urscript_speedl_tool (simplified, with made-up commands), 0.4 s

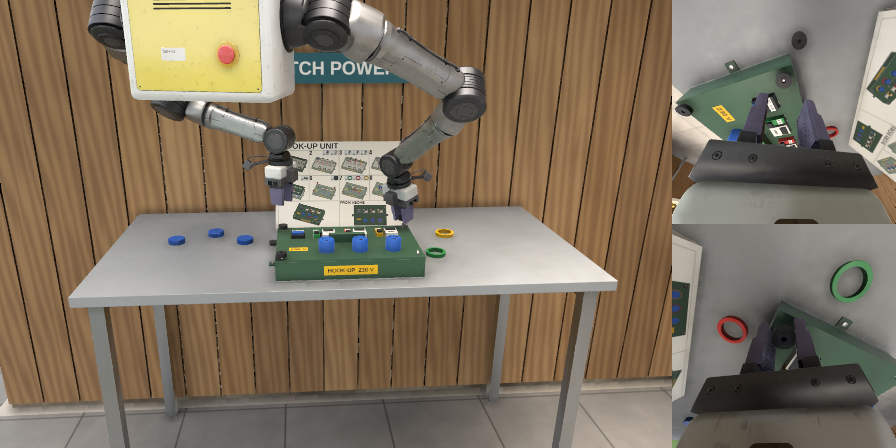R 201 516 1557, 17 97 14, 64 0 -76, 26. L -156 455 1532, 0 100 0, 42 0 91, 38. Base. Camera 614, 0 33 94, 100 0 0

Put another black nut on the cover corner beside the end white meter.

right: speedl(in_tool([-0.002, 0.000, 0.020, 0.00, 0.00, 0.00]), a=5)
right: rq_move(255)
left: speedl(in_tool([0.000, 0.000, 0.000, 0.00, 0.00, 0.00]), a=5)
left: rq_move(151)
set_base([0.000, 0.000, 0.000])
